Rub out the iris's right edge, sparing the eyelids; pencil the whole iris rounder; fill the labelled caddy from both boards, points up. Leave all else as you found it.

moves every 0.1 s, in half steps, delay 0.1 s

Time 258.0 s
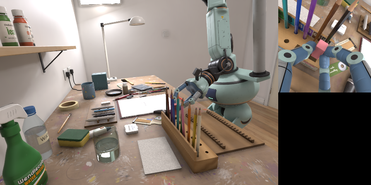C518 R532559390420548465465509593010t500475652i507503646m494503646e589451448

hold
hold
R500502500
R500506500
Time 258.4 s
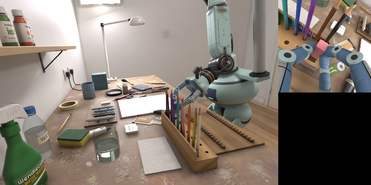C518 R532558390420548465465509593010t500475652i507503646m494503646e589450448

R500508500498500501500
R502510499
R503512501498498501500
R503512501498498501500
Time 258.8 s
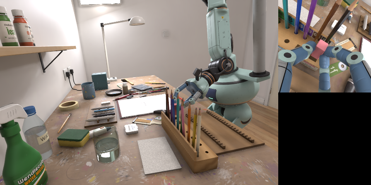C518 R532560390419547464465510593010t500475652i507503646m494503646e588452447

R501510502
R501510502498500501500
R500510500
R500510500
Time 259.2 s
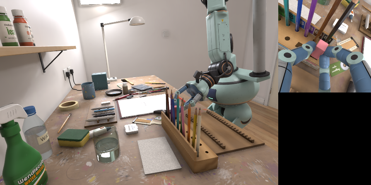C518 R532563390419546463464510593010t500475652i507503646m494503646e588454446

R497508499
R497506499
R497504499
R498504501
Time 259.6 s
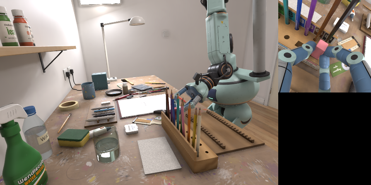C518 R532564390419546463464510593010t500475652i507503646m494503646e587455445

R500506500
R500508500
R500508500
R500508500
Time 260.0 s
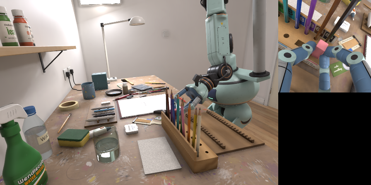C518 R531566390419546463464510593010t500475652i507503646m494503646e586456444

R500508500
hold
hold
hold
Rt500494498i503502500m497502500
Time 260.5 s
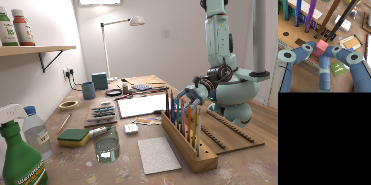C518 R531567390419546463464510593010t500475652i507503646m494503646e586457444

Ri504502500m496502500
Rt500494498i505503500m495503500
Rt500492499i503502501m497502501
Ri499500501m499501502
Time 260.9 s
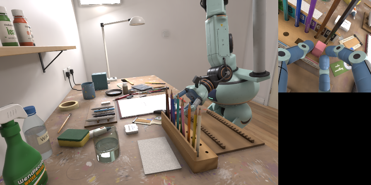C518 R531567390419546463464510593018t500470650i510505646m491505645e586457444

Rt500496500i498499500m502500501
Rt500499501m504499501
Rm504498500
Rt500503499i499500500m501499500
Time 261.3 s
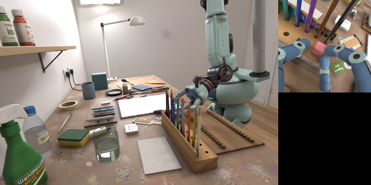C518 R532567390419546463464510593022t500464650i510505646m492505646e586457444

Rt500506498m499500500
Rt500506497m498501500
Rt500504498
Rt500502499
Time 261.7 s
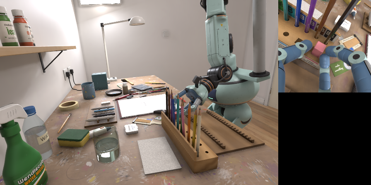C518 R531567390419546463464510593017t500469648i509505646m493504646e586457444

R503498501
R514494504
R527488508
R542478519498504501500t500501499
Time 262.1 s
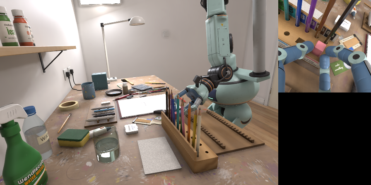C518 R533566390419546463464510593016t500471647i509505646m492505646e587456444

R545472528497512499500
R500482538490534494500t500501500
R448496543482558492500
R419506548476570490500
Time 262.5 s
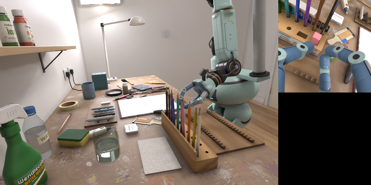C518 R538562396416546471476515596016t500472646i509505646m492505646e592452445

R413506549471576488500
R414504551468576490500
R415504550466576491500
R414504548463576490500
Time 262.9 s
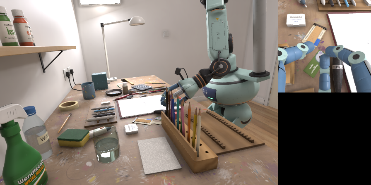C518 R520563408415551508529535589015t500472647i509505646m492505646e586456445

R416504547460574492500
R418504546459572495500
R420502545459570495500
R419502548457570496500
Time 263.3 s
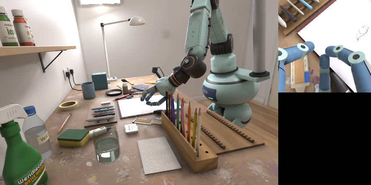C518 R502564420431563535572553546015t500472647i509505646m492505646e576461448

R419502548455568497500
R420502549453566498500
R418502550452566499500
R417502553452566499500
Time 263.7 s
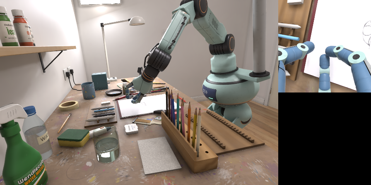C518 R485565431454579541582556484015t500472647i509505646m492505646e565467455

R416504554450564500500
R414504555448564500500
R413504558448562500500
R416504556449558502500
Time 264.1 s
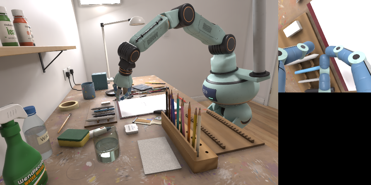C518 R467566442473592527559538429015t500472647i509505646m492505646e553474466

R425502551454552502500
R446502538465536503500
R467502522479522502500
R485502510489510501500
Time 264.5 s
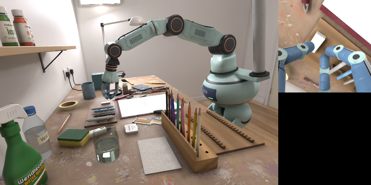C518 R452567452478597504527510404015t500472647i509505646m492505646e545483477

hold
R500500500
R500500500500500500500
hold
Rt500494500i504503500m495503500
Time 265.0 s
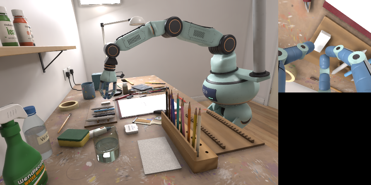C518 R450567453477597500522506403015t500472647i509505646m492505646e544484479

hold
hold
hold
hold
hold
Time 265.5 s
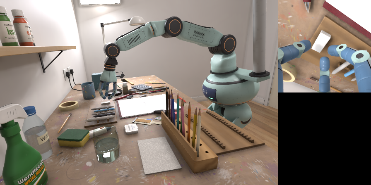C518 R450567453477597500523506403026t500466647i513508646m487507647e544484479

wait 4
R502516499500498500500
R502530499500494500500
R500536500
R500530500
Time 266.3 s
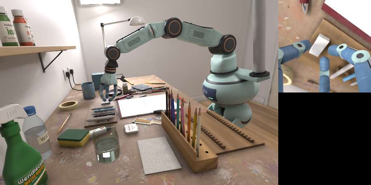C518 R450572453477597500525506403026t500466647i513508646m487508647e543485479

R501518502
hold
R500500500
hold
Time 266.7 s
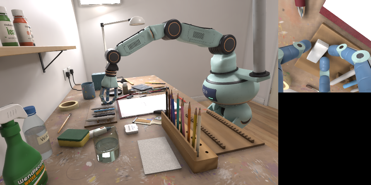C518 R450575453477597500525506403026t500466647i513508646m487508647e543487479

hold
R500502500
R500504500
R500504500
R499504498
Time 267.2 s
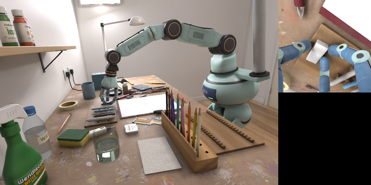C518 R450575453477597500525506403026t500466647i513508646m487508647e543487479

R500506500i501500501
R500500500i502500502
hold
Ri504501502
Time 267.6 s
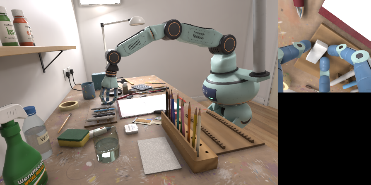C518 R450575453477597500525506403026t500466647i513507647m487508647e543487479

hold
Ri505502502
Ri505502501
Ri506503501
R500502500500498500500
R500500500
Ri504502502
Ri503502502
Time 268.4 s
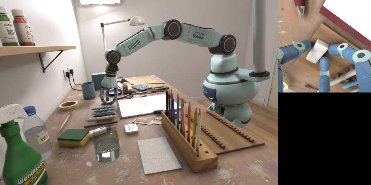C518 R450575453477597500526506404028t500466647i515508646m487508647e543487479

Ri501501502
Ri500500502
Rt500510501i501501501m506497500
Rt500507502i501501500
Rt500507502i494497500m506496499
Rt500508501m507495497
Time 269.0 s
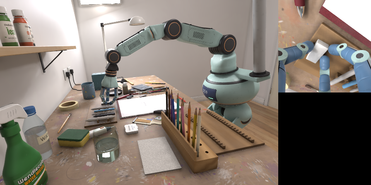C518 R450575453477597500526506404021t500472648i514508647m490506647e543487479

Rt500508501i495497500m508494496
Rt500509500m509493495
Rt500512498m509492494
Ri496497499m509491494
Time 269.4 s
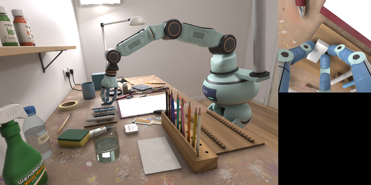C518 R450575453477597500526506404017t500474651i511508649m493506647e543487479

Rm508489494
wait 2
R499490498
R503474496503498501500
R518460486515484503500
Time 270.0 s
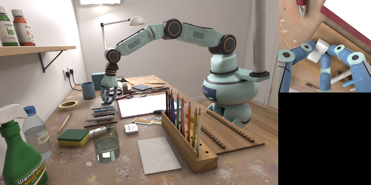C518 R450573453477597500526506404016t500474652i511508649m493506647e543487479

R538460473530468505500
R554468460544454506500
R564482454556446507500
R568488453560442506500
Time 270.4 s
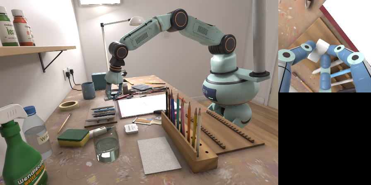C518 R459566447471594518550531419016t500474652i511508649m493506647e549477473

R568488453558440507500
R568490453558440507500
R570490453559440509500
R569490454558442507500
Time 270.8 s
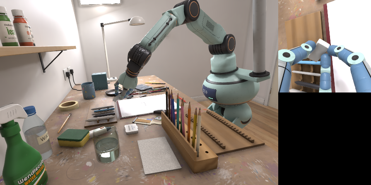C518 R473563438452578539574560469015t500474652i511508649m494506647e559469461

R568492457558444507500
R570492456559442509500
R568492457558440507500
R566492458558442507500
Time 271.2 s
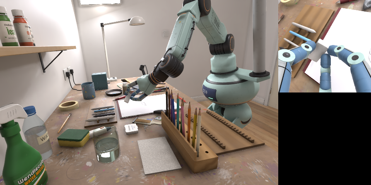C518 R488560428428555543569565532015t500474652i511508649m494506647e569465451

R565490461557442508500
R567490460557442508500
R567490460557442508500
R568492457557442508500
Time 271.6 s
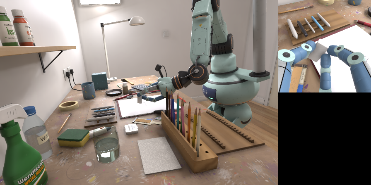C518 R502557418410535526540543581015t500474652i510508649m494506647e577463445

R575492449555440509500
R580492437545444508500
R582494429532452508500
R580496421519458506500
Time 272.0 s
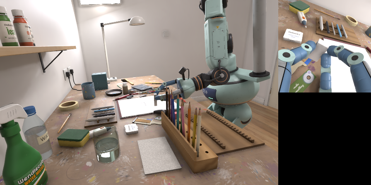C518 R519555404403525495497509600015t500474652i510508649m495506647e584460442

R577500418509466504500
R564506420504472503500
R546512428501476502500
R513516452500486500500
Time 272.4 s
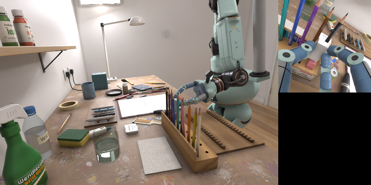C518 R535556386406522473473501596015t500474652i510508649m495506647e593461437

R488516477
R483510493
hold
R500500500
